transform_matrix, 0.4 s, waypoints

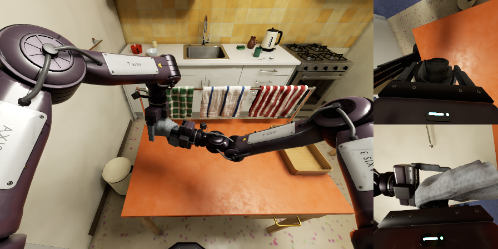R 535 91 1165, 31 95 0, -13 4 -99, 12. L 541 121 1144, -29 9 -95, 91 -30 -30, 94. Base. Head 0 46. Camera 139 0 1605, 69 0 -72, 0 -100 0
right matrix: 0.943 -0.128 0.307 0.535 -0.304 0.043 0.952 0.091 -0.135 -0.991 0.001 1.165; gripper: 0.012
left matrix: 0.309 0.907 -0.287 0.541 0.951 -0.297 0.087 0.121 -0.006 -0.299 -0.954 1.144; gripper: 0.094
base: 0.000 0.000 0.000
head: 0.000 0.800

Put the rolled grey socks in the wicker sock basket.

right matrix: 0.943 -0.127 0.307 0.535 -0.304 0.043 0.952 0.090 -0.134 -0.991 0.002 1.165; gripper: 0.013
left matrix: 0.310 0.904 -0.296 0.541 0.951 -0.294 0.096 0.121 0.000 -0.311 -0.950 1.146; gripper: 0.086
